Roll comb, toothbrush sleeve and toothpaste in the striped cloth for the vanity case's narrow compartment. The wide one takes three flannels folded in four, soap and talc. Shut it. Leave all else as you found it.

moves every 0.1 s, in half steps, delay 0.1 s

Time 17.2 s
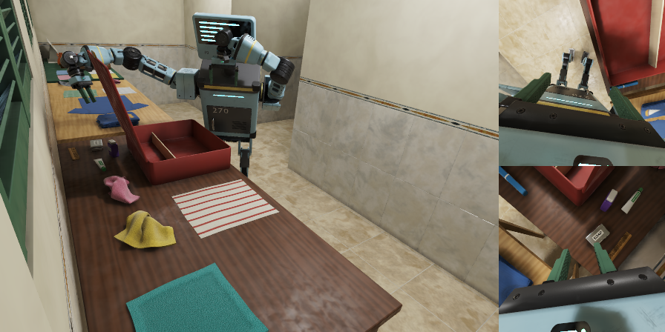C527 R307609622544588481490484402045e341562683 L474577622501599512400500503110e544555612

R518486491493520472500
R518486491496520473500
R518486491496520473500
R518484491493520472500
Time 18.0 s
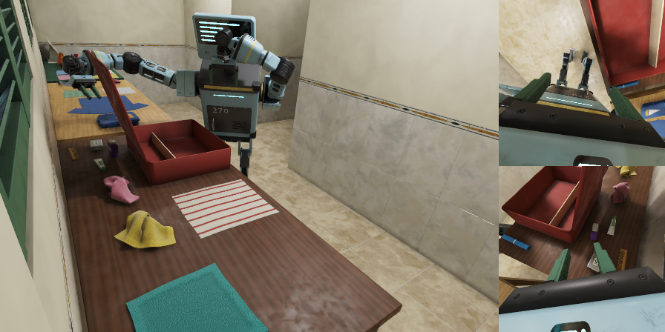C527 R315602618566561457454487412045e338569689 L474577622501599512400500503110e544555612

R515482490493520472500
R515484490495520471500
R514482491496520473500
R514482491494520474500
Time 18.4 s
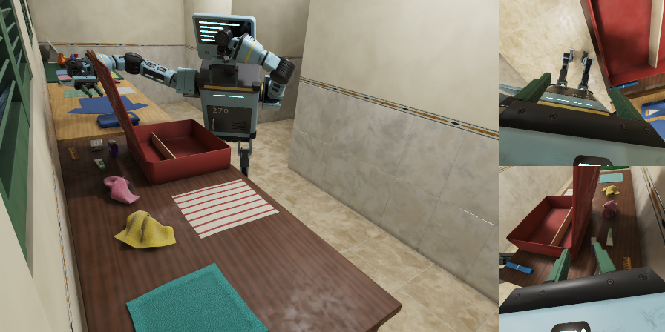C527 R318598616570544444440495420045e338570695 L474577622501599512400500503110e544555612

R515482490493520472500
R515482490494520474500
R514482491494520474500
R514482491493520472500
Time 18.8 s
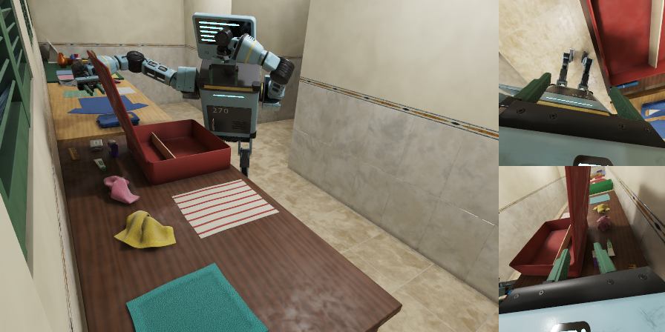C527 R321594614568527431428504431045e339569702 L474577622501599512400500503110e544555612

R512482490495520471500
R512482490496520473500
R511482491495518475500
R512484493495516478500
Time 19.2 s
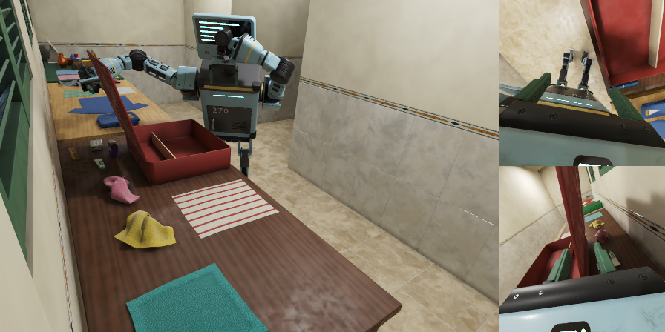C527 R324590611560510421421518442045e341567709 L474577622501599512400500503110e544555612

R511488494496512483500
R506492495497510487500
R503496497
hold
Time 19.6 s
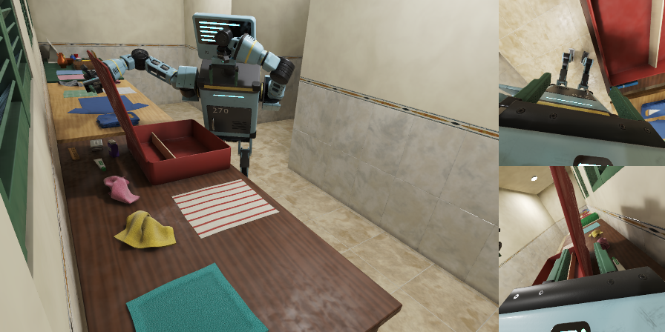C527 R325588610554501416418526448045e343566713 L474577622501599512400500503110e544555612

R500498500500500500500
hold
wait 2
R516502495
R534502488499500498500
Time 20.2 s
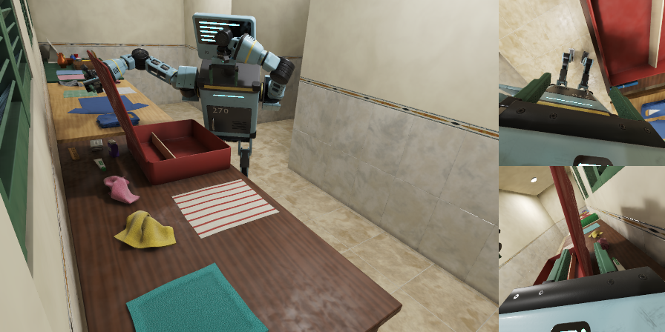C527 R325588610553501415418526449045e343566714 L474577622501599512400500503110e544555612

R548500477
R552502466
R549502455
R541500449
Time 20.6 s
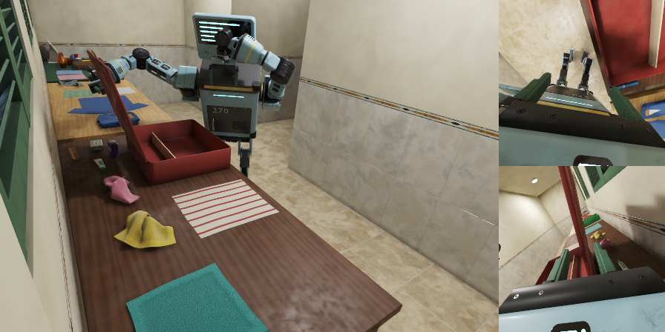C527 R334588605553500415418526448045e343566714 L474577622501599512400500503110e544555612

R529500456
R516502469
R507500484
hold
